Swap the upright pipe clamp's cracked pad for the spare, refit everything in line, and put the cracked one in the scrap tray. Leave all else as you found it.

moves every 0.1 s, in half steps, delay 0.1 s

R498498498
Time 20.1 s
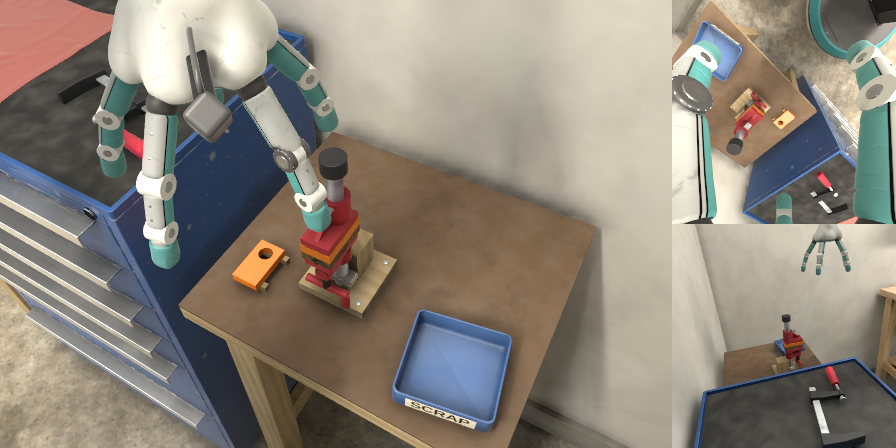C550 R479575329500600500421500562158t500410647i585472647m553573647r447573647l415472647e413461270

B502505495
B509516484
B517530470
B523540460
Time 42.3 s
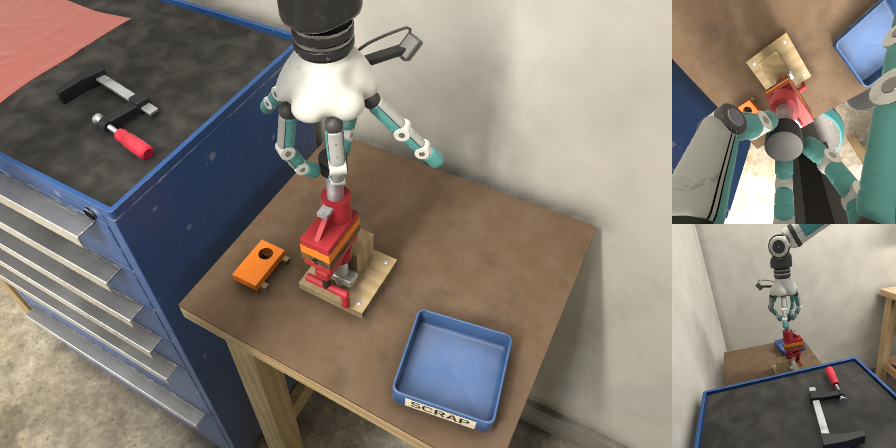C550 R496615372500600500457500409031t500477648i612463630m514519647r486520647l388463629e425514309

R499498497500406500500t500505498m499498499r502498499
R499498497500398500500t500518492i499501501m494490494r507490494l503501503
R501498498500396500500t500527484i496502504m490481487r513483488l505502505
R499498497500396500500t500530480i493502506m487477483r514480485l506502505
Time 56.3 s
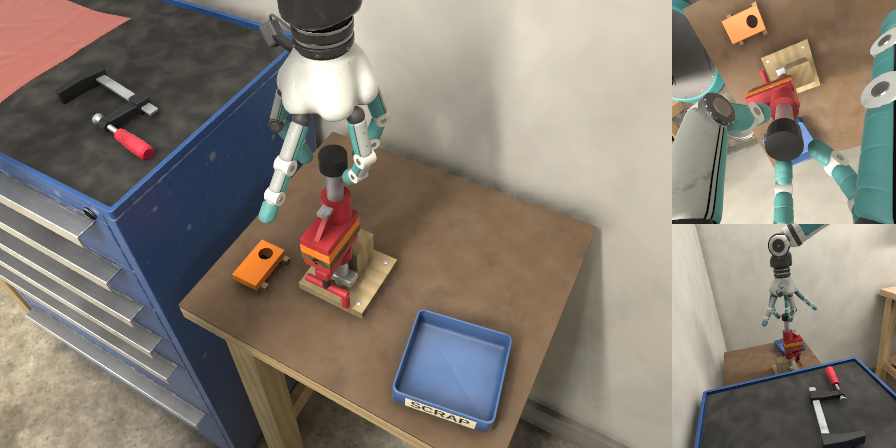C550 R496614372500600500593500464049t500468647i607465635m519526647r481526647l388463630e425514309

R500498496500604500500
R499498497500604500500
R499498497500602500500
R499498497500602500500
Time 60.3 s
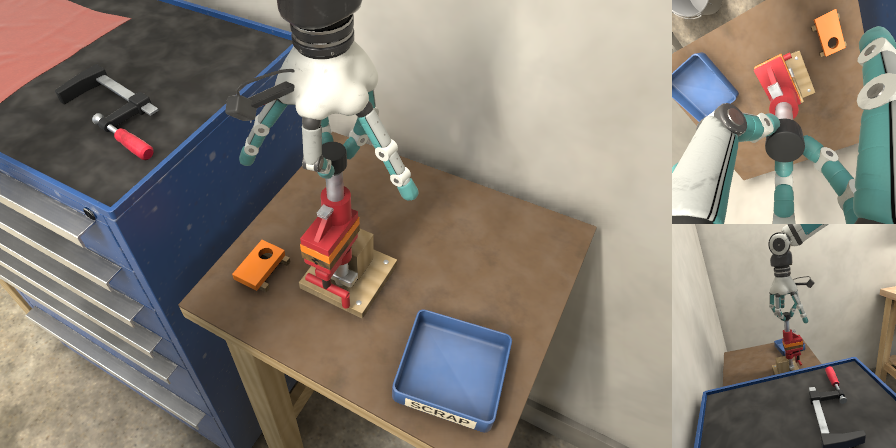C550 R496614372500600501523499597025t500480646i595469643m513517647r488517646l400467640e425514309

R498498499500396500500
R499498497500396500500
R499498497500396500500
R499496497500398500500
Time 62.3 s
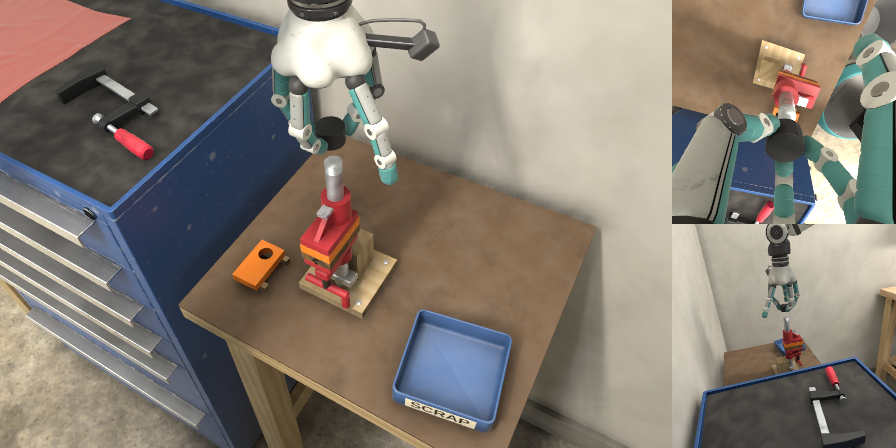C550 R496605373500600500406500466025t500480646i590471644m513517647r488517646l400467640e423513308

R495526542502590501500
R494526544500596500500
R494526544500596500500
R492526543500596500500
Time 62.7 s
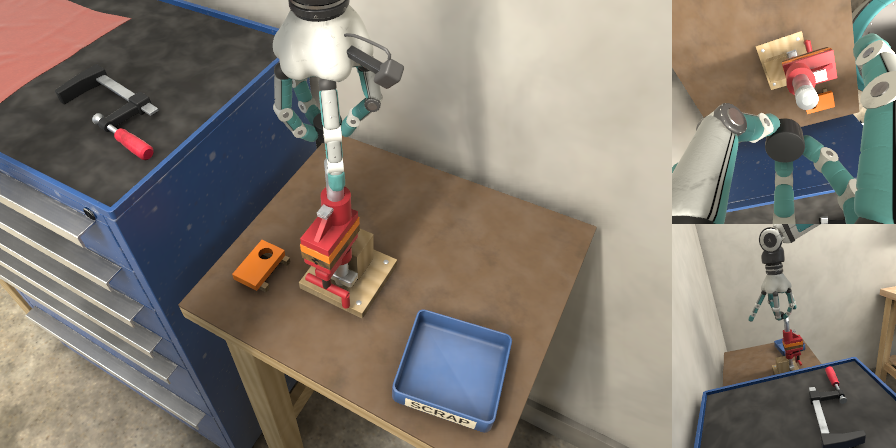C550 R495611383500600500404500529025t500480646i590471644m513517647r488517646l400467640e426517314

R494526544501596498500
R493526546503596499500
R494530544502594501500
R494540539502590501500
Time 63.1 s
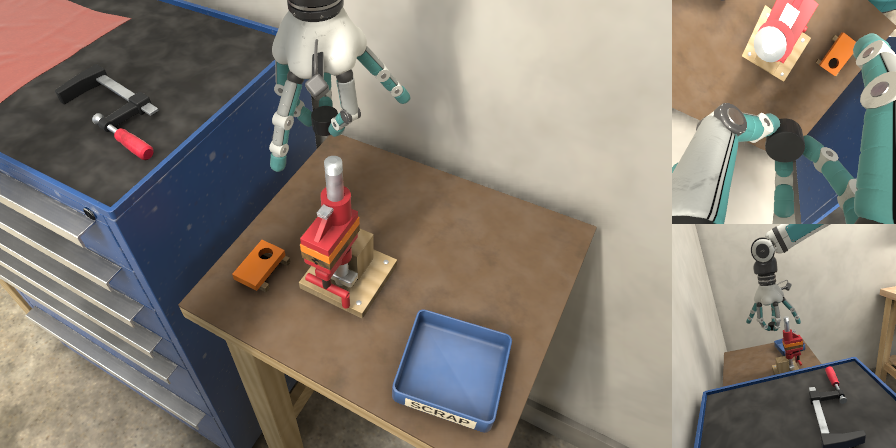C550 R494617393500600500447500585025t500480646i590471644m513517647r488517646l400467640e428523321

R493554537500582500500
R494576526500560500500
R494600517502536501500
R494614508503516499500
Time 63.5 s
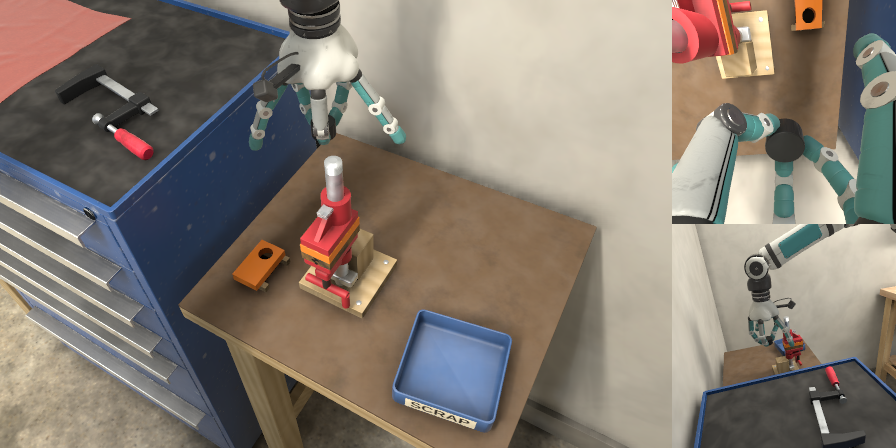C550 R492630401500600499503501600025t500480646i590471644m513517647r488517646l400467640e431531328

R492620503501506498500t500525484i499500501m482479483
R487620503
R484618505
R483604507
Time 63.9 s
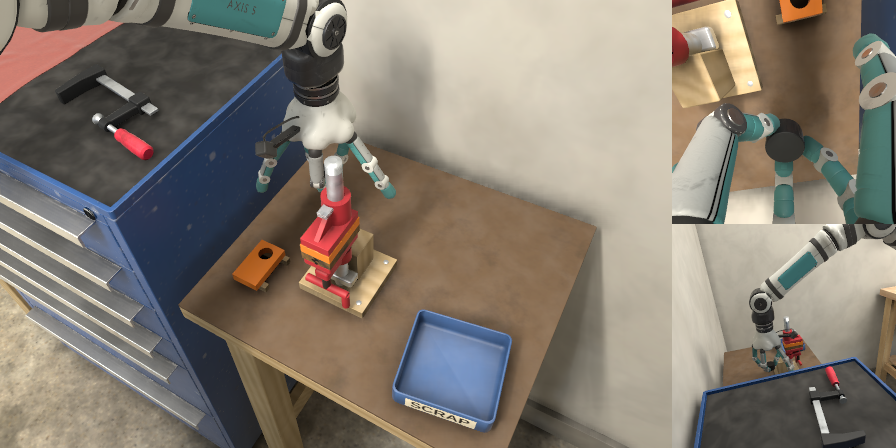C550 R490656403500600500511500599025t500480646i590471645m512517647r488516646l400467640e435542335

R483586507
R489556504
R496532500
R499512497
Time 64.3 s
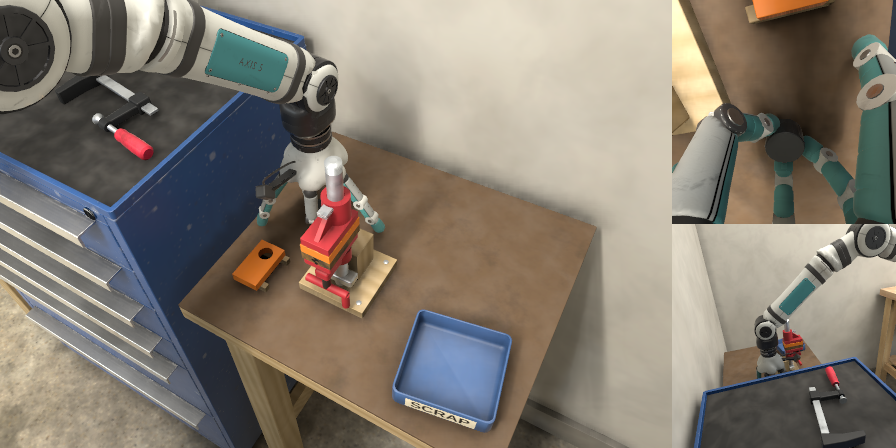C550 R487675405500600500511500599025t500480646i589471645m512517647r488516646l400467640e436552340

hold
R500498496
hold
Rt500519489m486483488r514484488
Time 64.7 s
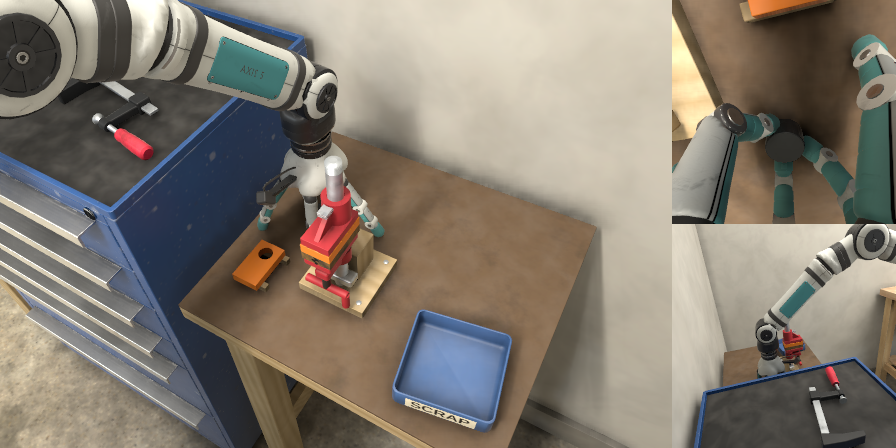C550 R487677405500600500511500599025t500480646i589471645m512517647r488516646l400467640e437553340

Rt500507497m495494497r505494497
Rt500499500m500501500r500501500
hold
Rt500500499m500501499r500501499
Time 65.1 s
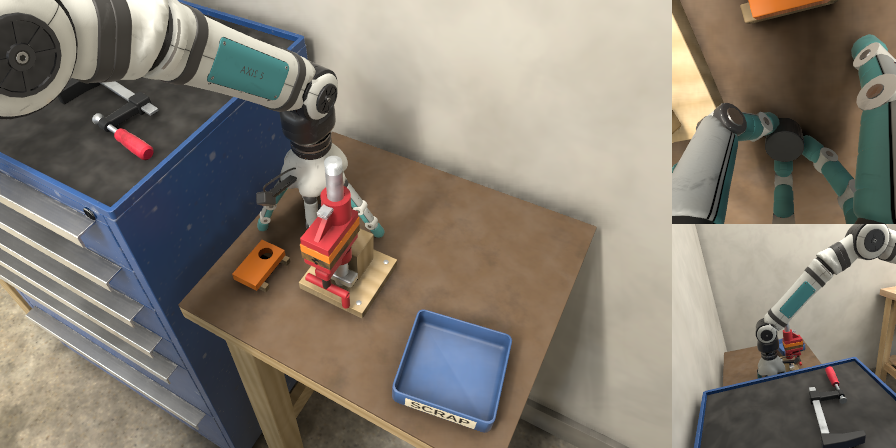C550 R487677405500600500511500599028t500478646i589471645m513518647r487517647l400467640e437553340

Rt500500499m500500499r500500499
Rt500498499m501502499r499502499
Rt500493500i508498496m504506500r496506500l496499497
Rt500488501i513496492m507509500r493510500l493498495
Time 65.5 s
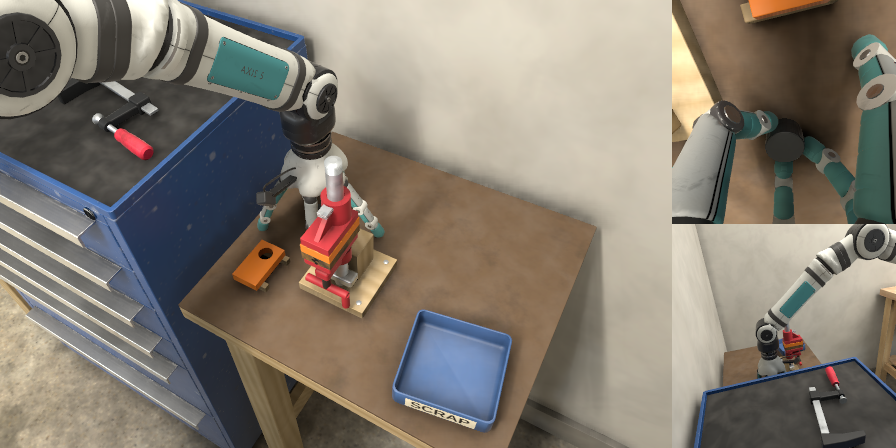C550 R487677405500600500511500599031t500477646i589471645m514520647r486519646l400467640e437553340

Rt500487501i513496492m507509500r493510500
Ri513496491m505507500r495508500l493498494
Rt500496500i512496491l494498495
Ri509497492l494498494
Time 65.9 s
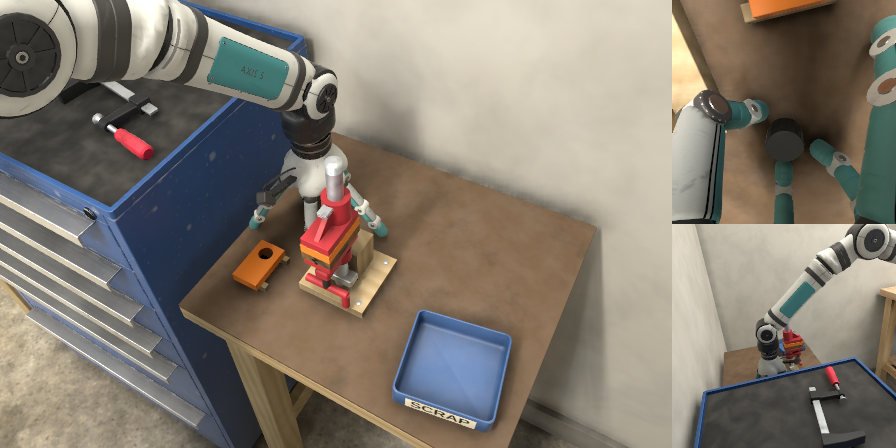C550 R487677405500600500511500599055t500464646i603467637m521529646r479528646l394466635e437553340

hold
R499492497i502499498
R501468498i504499496
R504438497i504499496l498499498
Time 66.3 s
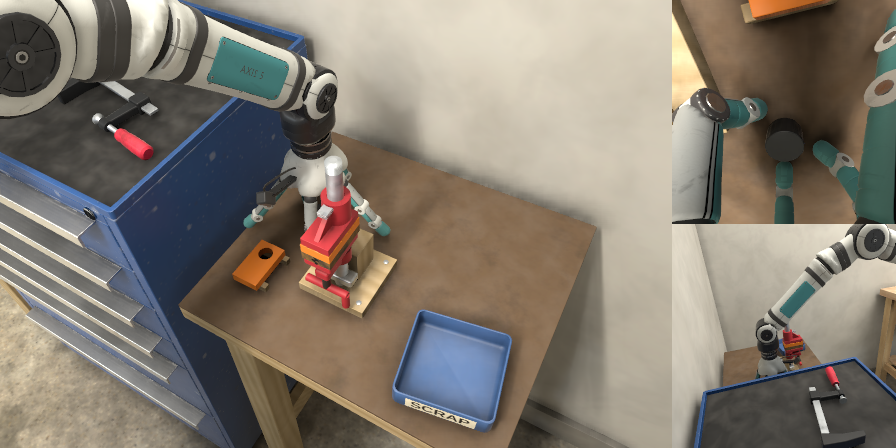C550 R487677405500600500511500599059t500463646i609465633m522531647r478531646l391465633e437553340

R513408491i503499497
R521388484i503499497l495498496
R521376484l497499498
R516376486499504502500l496499496
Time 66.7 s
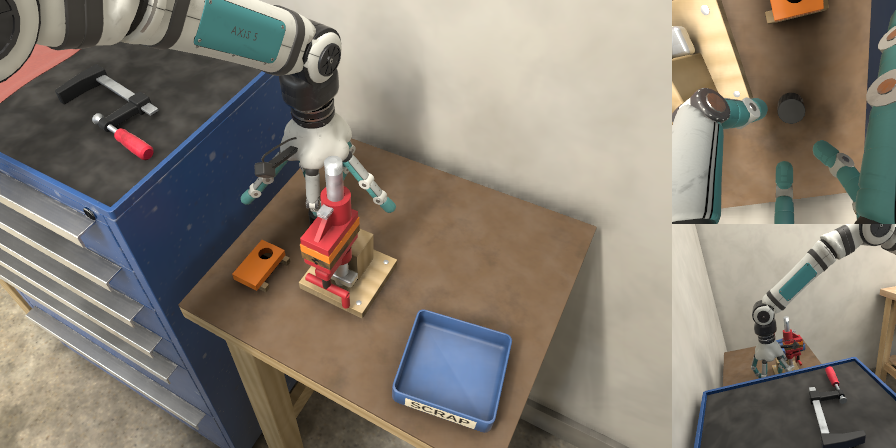C550 R490659404501600500511500599059t500463646i611464631m522531647r478531646l391465633e435542335

R512390477499518502500
R509410464500536500500
R509438446500558500500
R510460436500574500500l498499498
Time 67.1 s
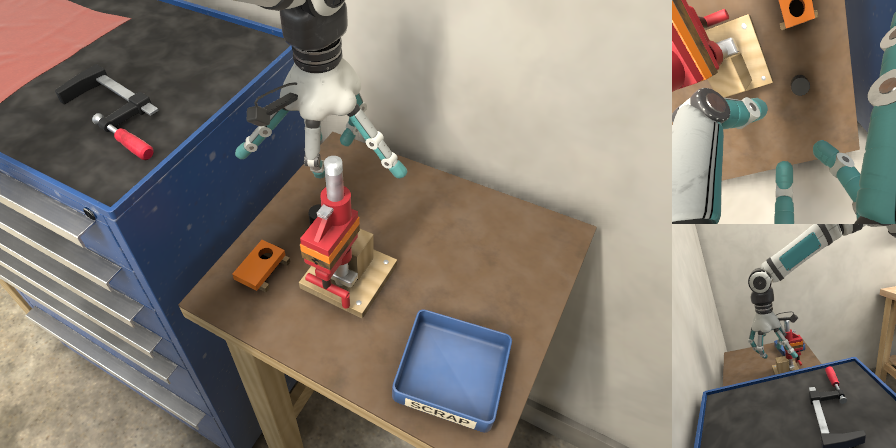C550 R493635399500600500525500597059t500463646i611464631m522531647r478531646l390464632e432531328

R509474428499584502500
R508480426499588502500
R511482425500588500500l496499496
R508482430500582500500
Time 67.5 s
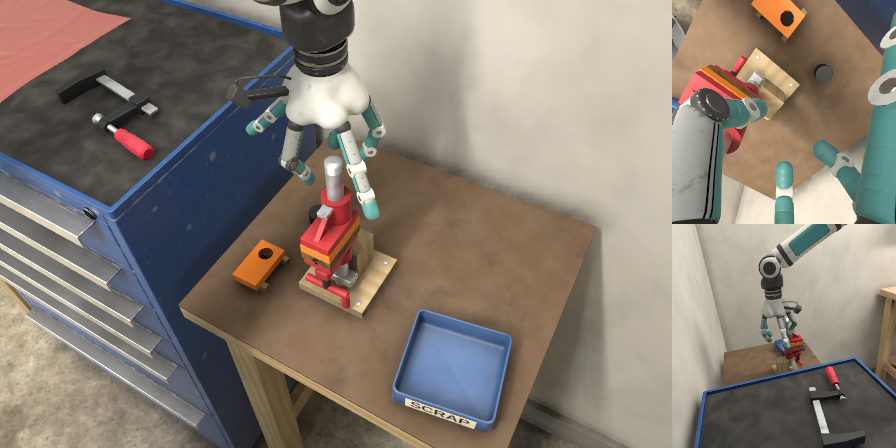C550 R495629384500600500576500565059t500463646i611464631m522531647r478531646l391464632e430522319

R505484445500566500500
R504488460500546500500l497499497
R502494479500524500500
hold
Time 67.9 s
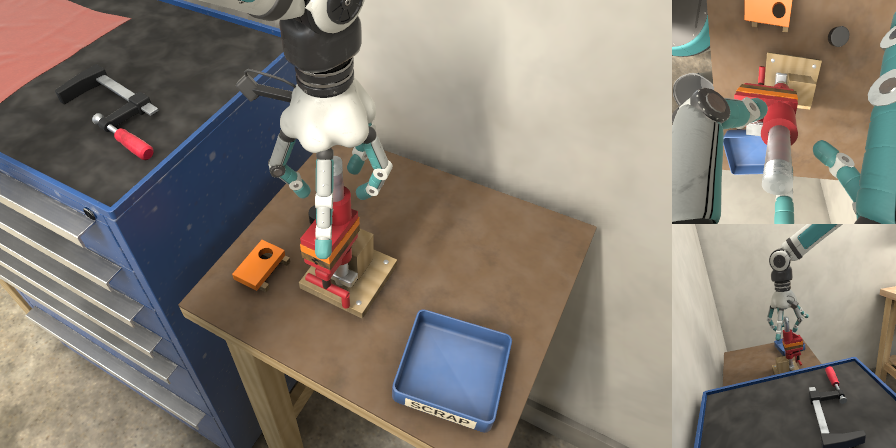C550 R496626372500600501598500520059t500463646i611464631m522531647r478531646l390464632e428517312

hold
Rl496499496
R499502497t500501500i501499499m499498500r500499500l497499497
R501518498t500505500m497496500r502496500
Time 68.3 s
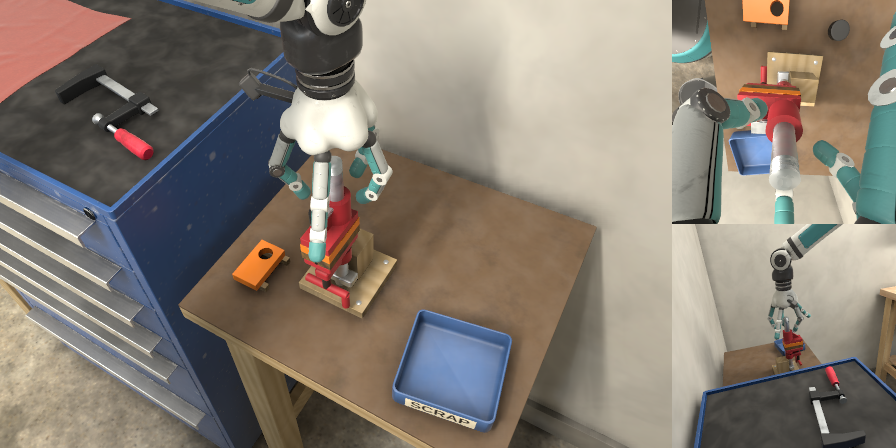C550 R496626372500600500599500517059t500463646i611464631m522531647r478531646l390464632e428516311

R502536496497500501500
R502540496t500505500i501500499m497496500r502497500
R501532498t500505500m497496500r503497500
R499516497t500505500m497496500r503497500
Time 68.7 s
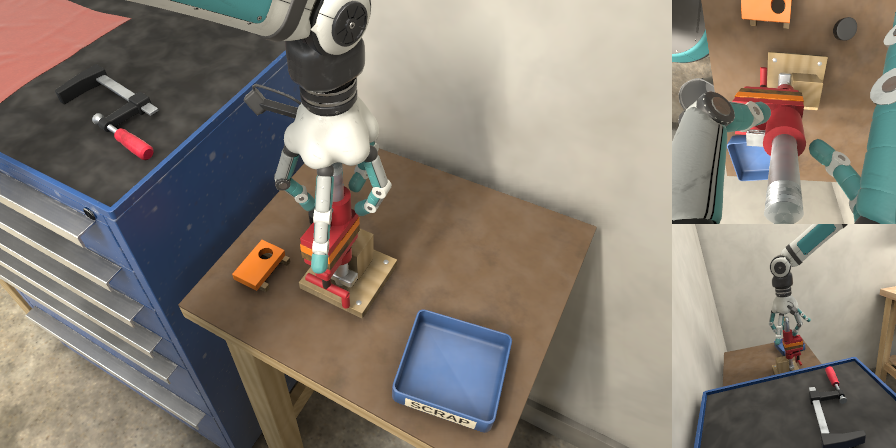C550 R497632372500600499599500517050t500467646i612463630m519527647r480527646l390464631e430519313

Rt500505500m497496500r502497500
Rt500505500m497496500r502496500
Rt500505500m497496500r502496500
Rt500505500m497496500r502497500
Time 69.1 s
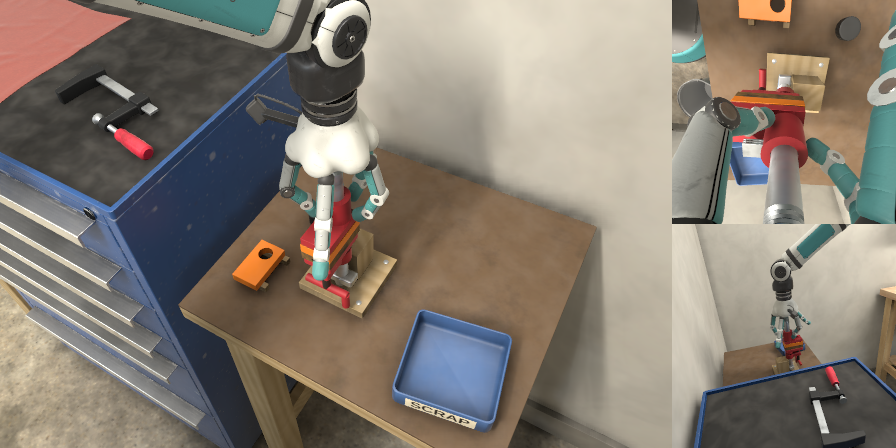C550 R496635372500600499599500517040t500473646i611464631m516522647r483524646l389464631e430520314

Rt500499500m497496500r503497500
Rm500499499r503497500
Rm500500499r503497500
Rt500502499m499498499r499500500
Rt500511495i501500499m494491496r504494496l499500499
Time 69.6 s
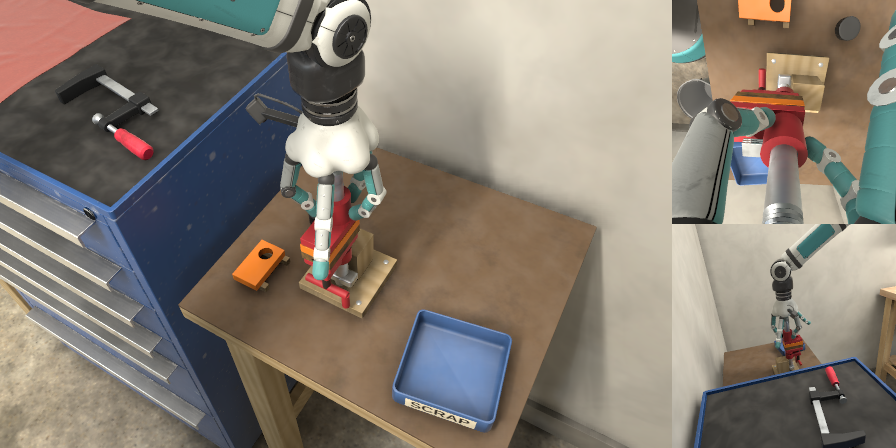C550 R497634372500600499599500517035t500473647i611464631m515520647r486520647l389464631e430520314

R499496497t500520490i498501502m489484492r509487492l502501502
R499482497t500526485i495502504m486480487r513482488l505502504
R501466498i493502506l506502505
R502446496t500524486i493502505l506502505
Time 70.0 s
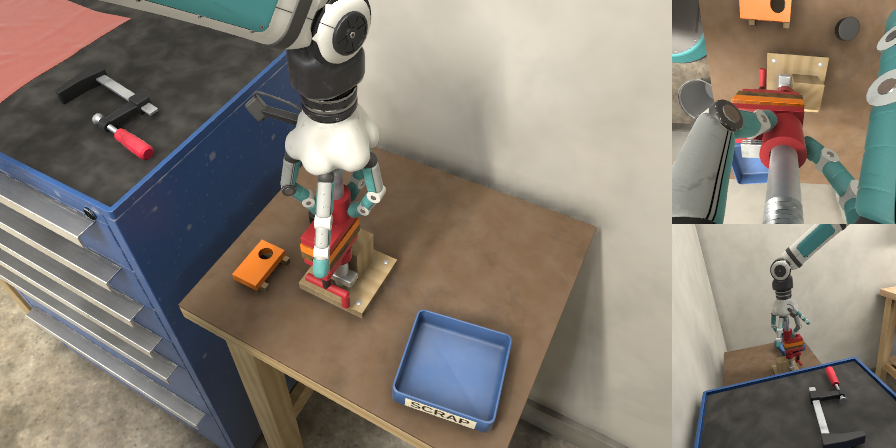C550 R497633372500600499599500517030t500476646i607465634m513518646r487519646l393466635e430519314

R500432496i494502505l506502505
R499424497i495502504
R499424497i495502503r511482489
R501426498i498501501r510482489
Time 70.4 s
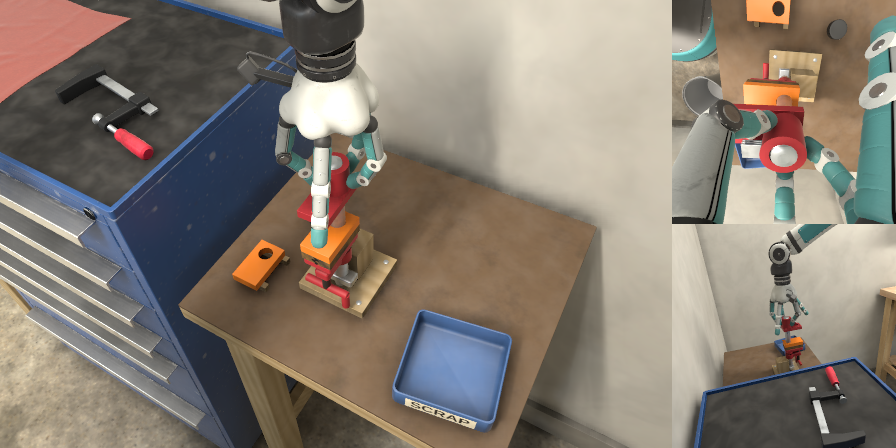C550 R497619372500600499599500517030t500476646i601468639m513518646r487519646l399468639e427515311

R501428498
R499436497i497501502
R499450497
R499472497
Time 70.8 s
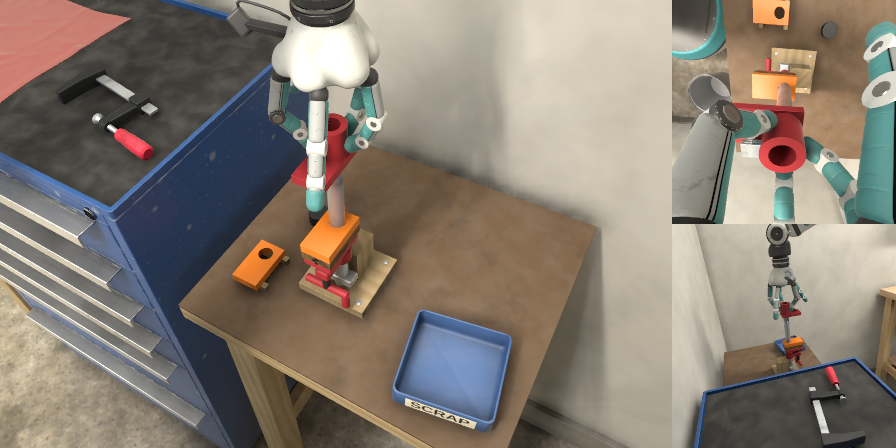C550 R497605371500600499599500517030t500476646i598469641m512518646r486519646l400468640e423512308

hold
hold
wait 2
R524500496500488500500
R551506496500476500500
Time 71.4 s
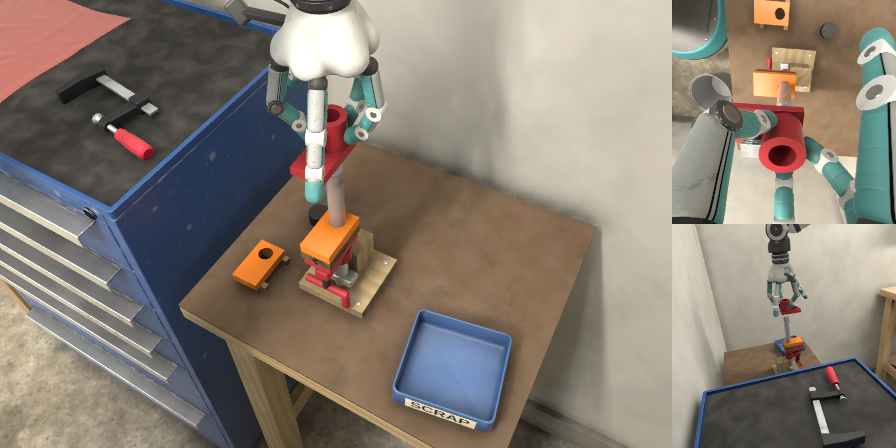C550 R497603372500600499599500517030t500476646i595470643m512518646r486519646l400468640e423512307

R580512497499464502500
R595516498499456502500
R604518498500452500500
R603520495501450498500
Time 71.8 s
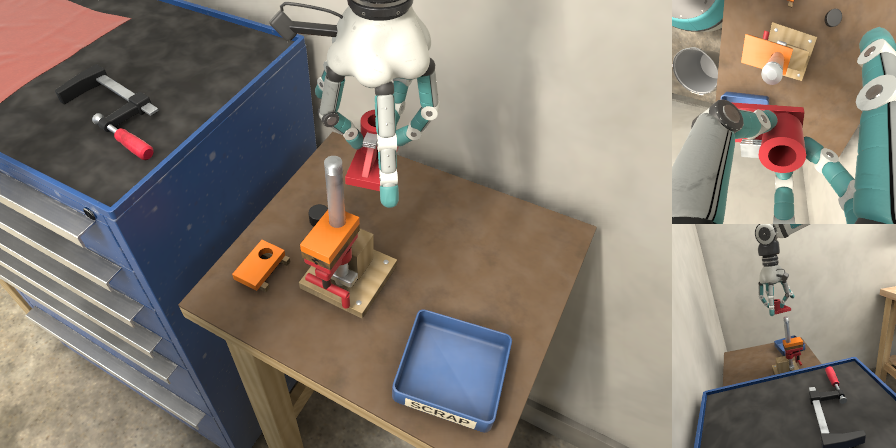C550 R512606372499600499591501541030t500476646i595470643m512518646r486519646l400468640e434521312

R591532496501448498500
R578550496500446500500
R552574499498444499500
R528592498499446497500
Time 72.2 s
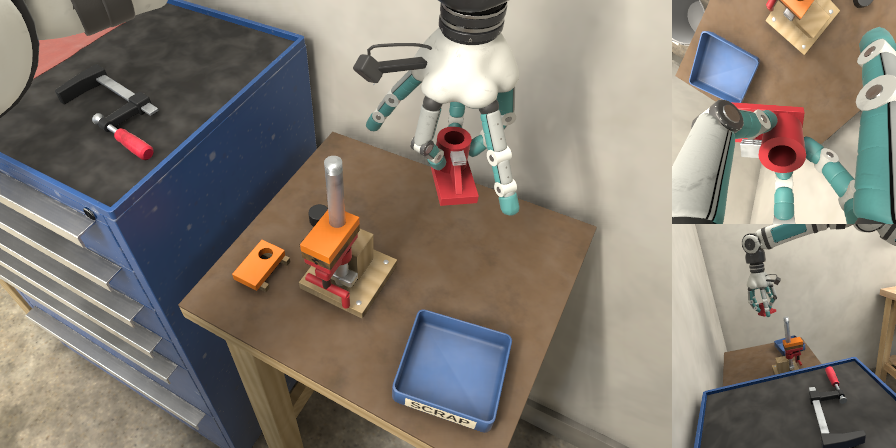C550 R533614371499600499568502573030t500476646i595470643m512518646r486519646l400468640e449538316

R507598499501448498500m488480487r510482489
R499602497501450498500
R496604498501450498500
R498604499501450498500
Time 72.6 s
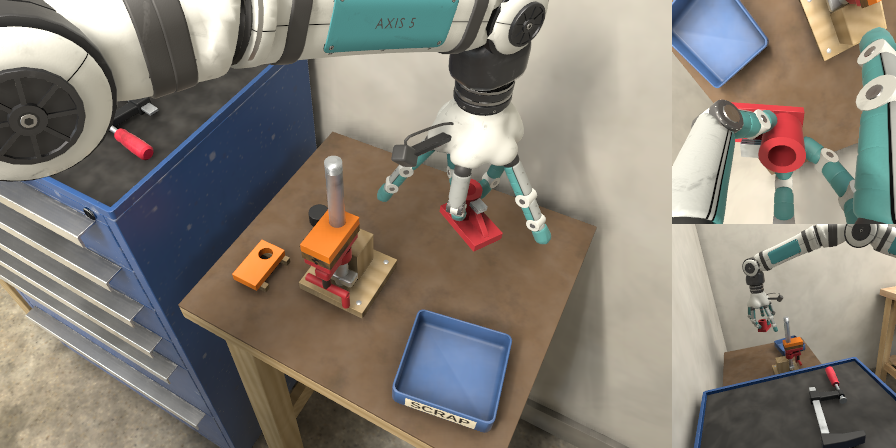C550 R537636371500600498535502594030t500476646i595470643m512518646r486519646l400468640e453547319

R498604499498452499500
R499602497498454499500
R498590499501460498500
R497572496501470498500
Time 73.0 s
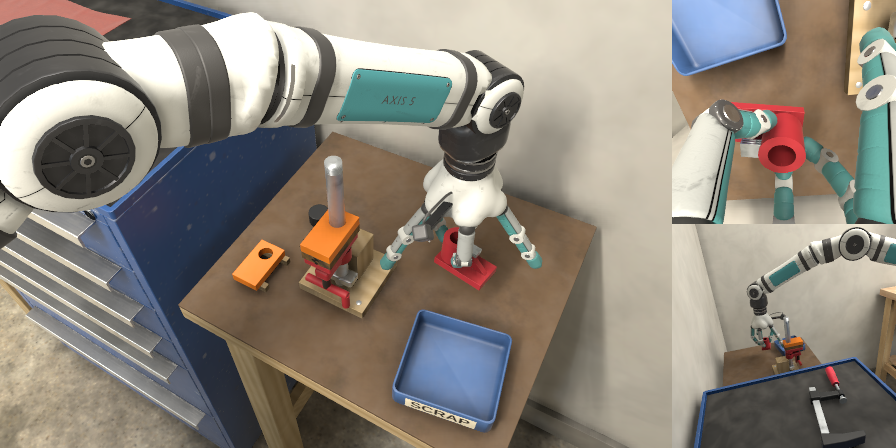C550 R537660371501600498498502600030t500476646i595470643m512518646r486519646l400468640e457558321

R497548496500484500500
R498528499500494500500
R498510499
hold
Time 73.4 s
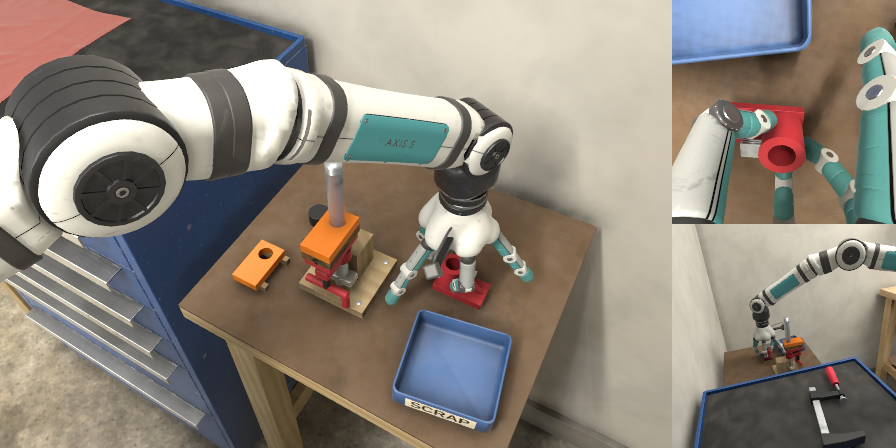C550 R537672371501600498483502599030t500476646i595470643m512518646r486519646l400468640e459565322

R499496497
hold
R499498497t500518490m492484490r508486492
R498498499t500506497m497494497r503495498
Rt500499500m500501500r500501500
Rm500501500
Rm500501500r499501500
Rt500500499m500501500
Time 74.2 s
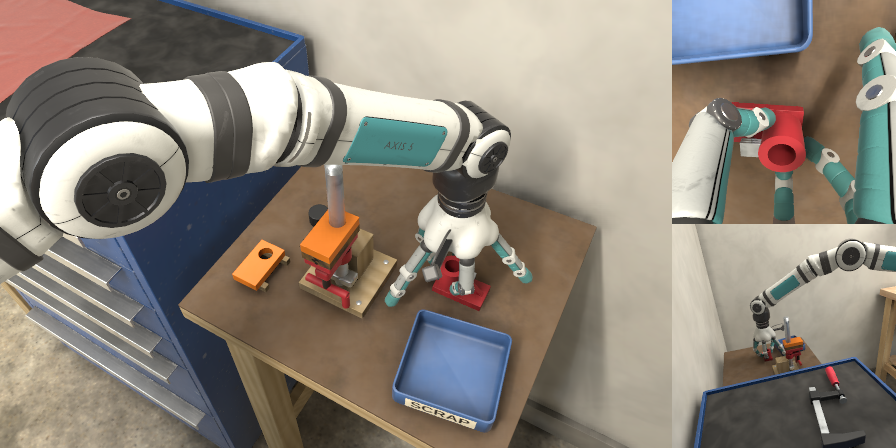C550 R536673371501600498483502599034t500473647i595470643m513519646r486520646l400468640e459565322

Rt500498500m502502500r498502500
Rt500493500i506498496m506507500r495506500l496499497
Rt500489500i510497493m508510500r493509500l494498495
Rt500491500i513495490m507509500l491497492
Rt500495500i512496490
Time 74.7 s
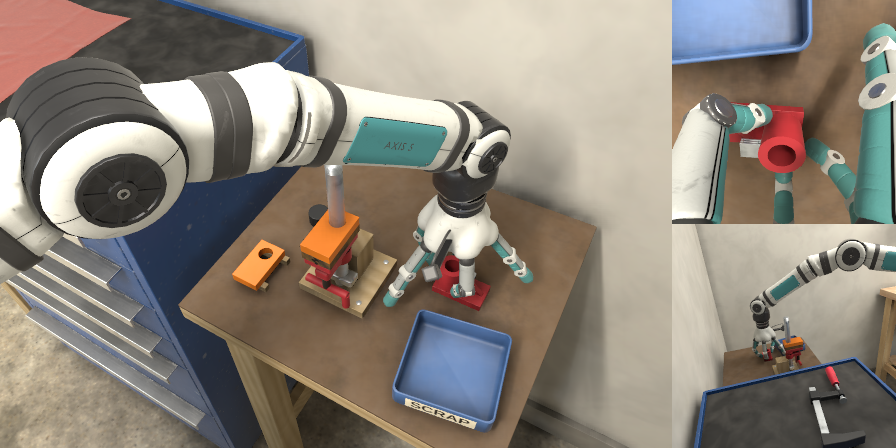C550 R536673371501600498483502599047t500467646i599468640m518525646r481525646l398467638e459565322

Rt500499500i509497492l493497494
R499494497l495498496
R499472497i503499497
R498448495501502498500l499500499
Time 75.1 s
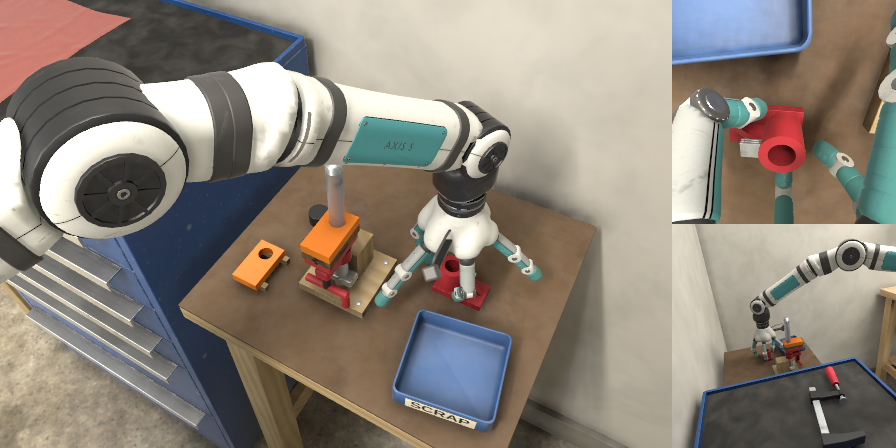C550 R536673371501600498483502599059t500462646i611464631m522530646r478530646l388464630e459565322

R489440481501506498500
R478440464502508501500
R464436442504514502500l498499498
R454428426504518502500i501500500l497499497
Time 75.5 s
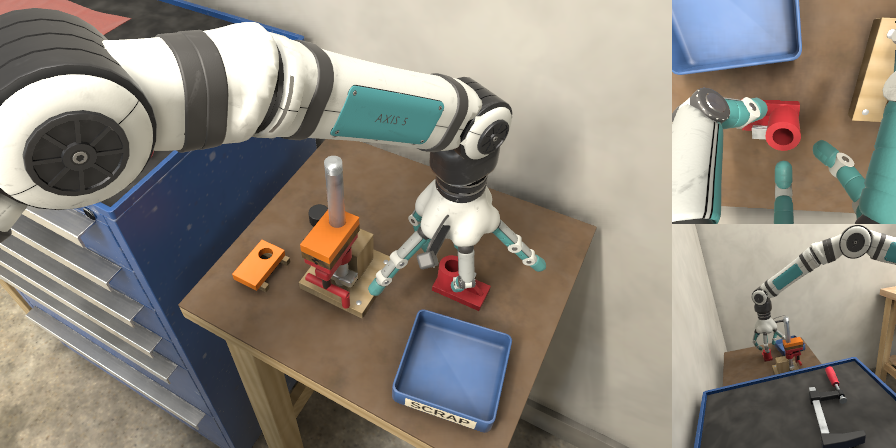C550 R534661368502600499487501599059t500462646i612464629m522530646r478530646l390464632e456552319

R449422419504520502500
R445420421504522502500
R436416439504524502500
R428414462504524502500
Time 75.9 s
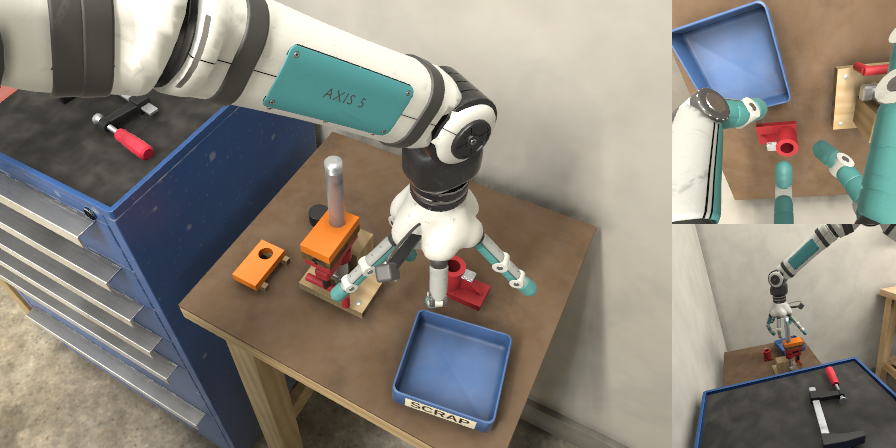C550 R524645351502600503502497600059t500462646i614463629m522530646r478530646l389464631e446529308

R419414493504522502500
R413418517504522502500
R411422534504522502500
R415432540504522500500
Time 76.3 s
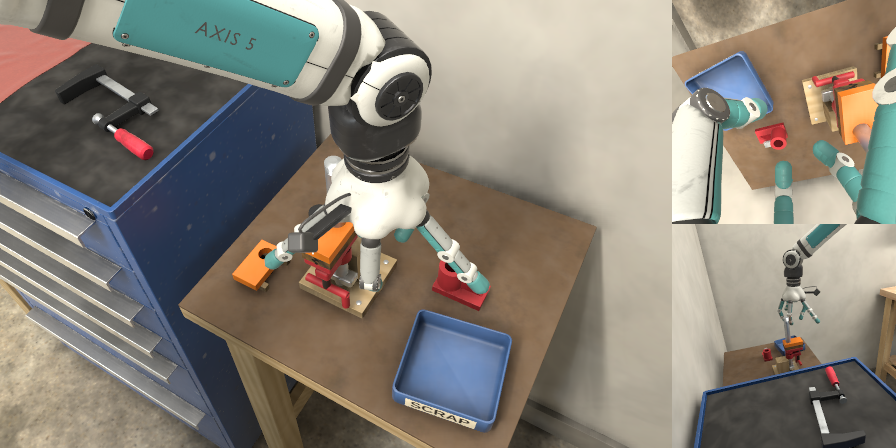C550 R507627348503600505520494598059t500462646i613464629m522530646r478530646l389464631e429513300

R424468536506524501500
R437510529506528501500
R462558517504526500500
R486588506504520500500
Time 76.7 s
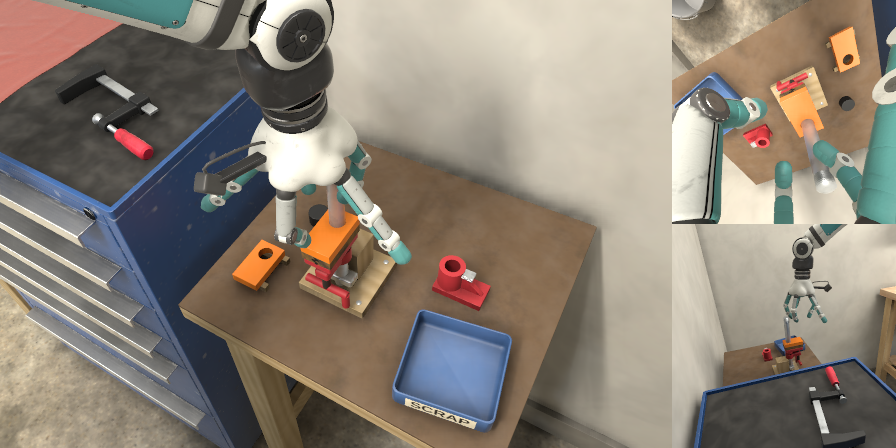C550 R490620356505600509538490592059t500462646i613464629m522530646r478530646l389464631e417506298

R496584498504516500500
R499558497503510499500
R497528496503504499500
R499508497
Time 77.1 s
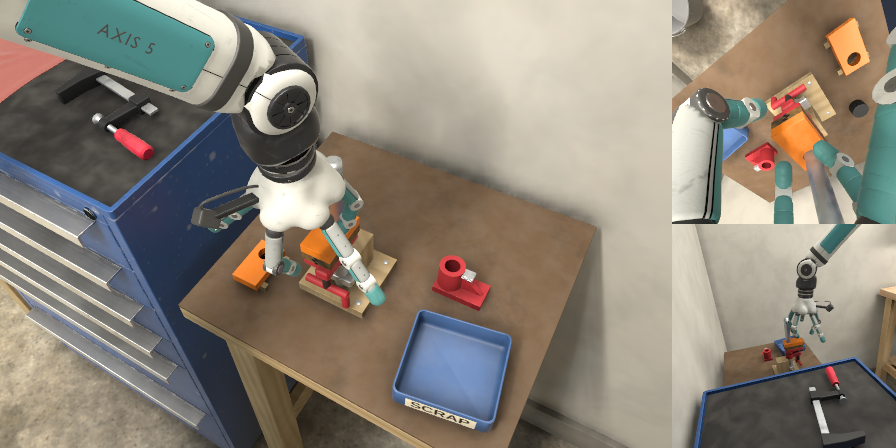C550 R488638357506599510549488586059t500462646i613464629m522530646r478530646l389464631e422510303

hold
R501498498500500500500
hold
R499498497t500509500i504498495m507509500r493510500l495498495
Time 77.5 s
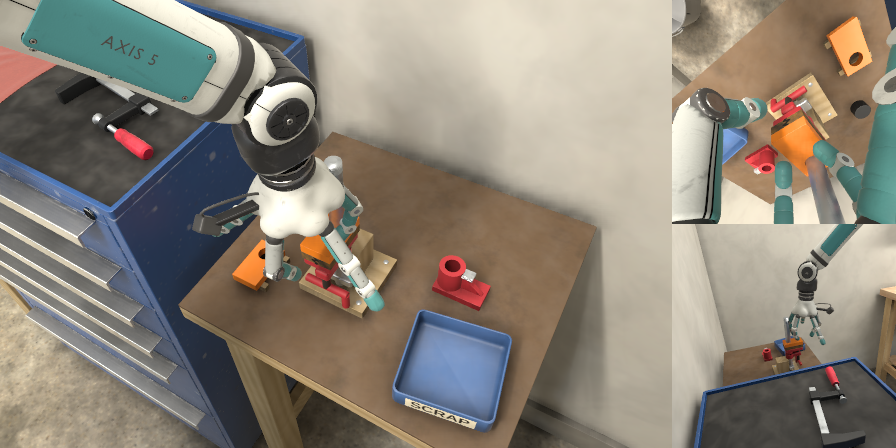C550 R488638357506599511549487586059t500462646i613464629m522530646r478530646l389464631e422510303

Rt500510503i497500502m508511501r492512502l500500499
Rt500510503i498500502m508511501r492512502
Rt500510502i500500501m508511500r492512500l504501503
Rt500511501m507510499r493510499l508503506
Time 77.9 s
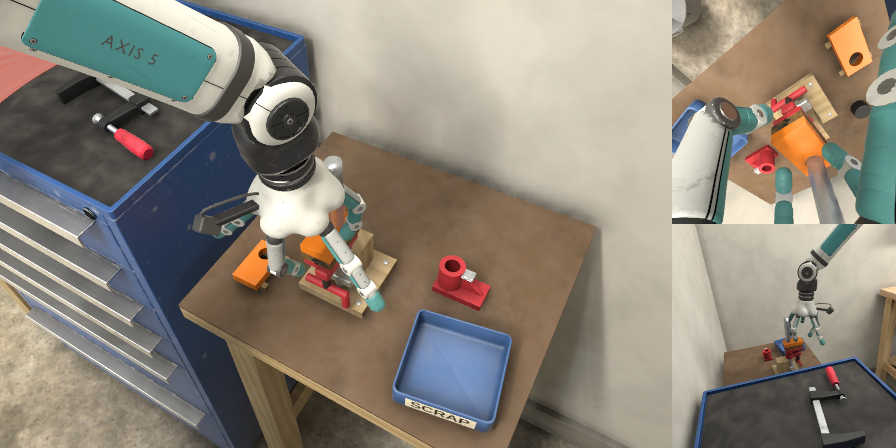C550 R488638357506599511549487586069t500471649i610464632m529540647r471540648l389464630e422510303

Rt500514499i501500499l509503506
Rt500516496l507502505
hold
Rm501501500
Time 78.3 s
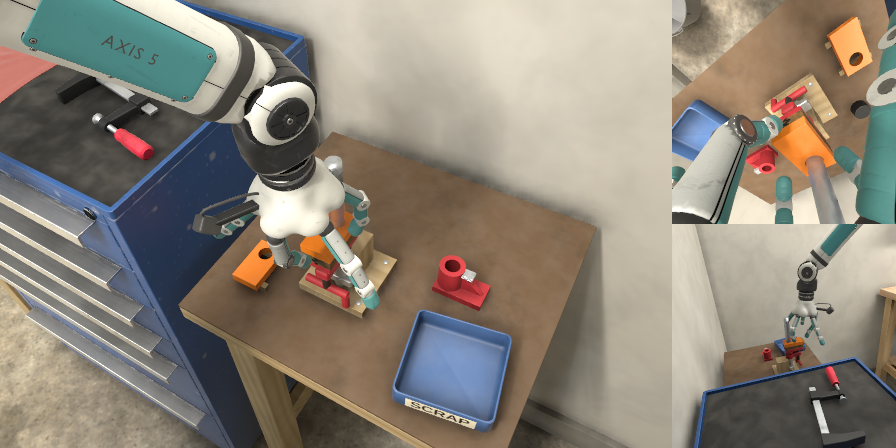C550 R488638357506599511549487586073t500487648i610464632m535549646r464549647l397467636e422510303

Ri503499498
hold
Ri502500498
Ri497501502
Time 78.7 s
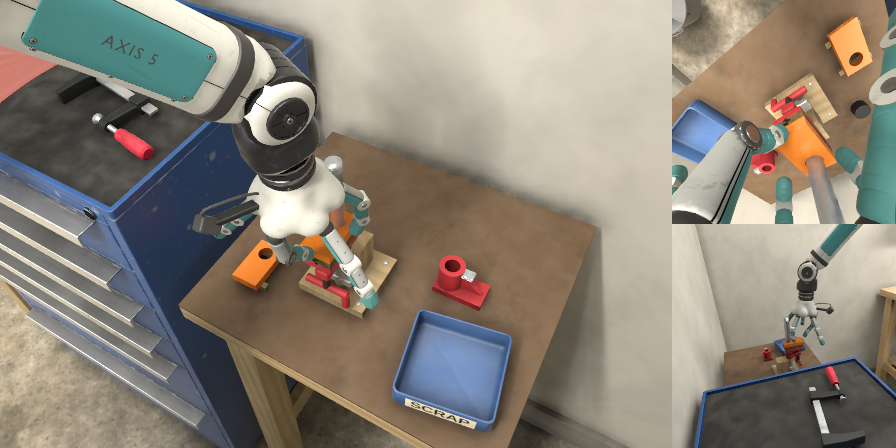C550 R488638357506599511549487586070t500493646i610464632m536550646r464550647l398467637e422510303

R499500497i495502504
R500512500i494502504
R501526503501502498500i494502504
R504526506
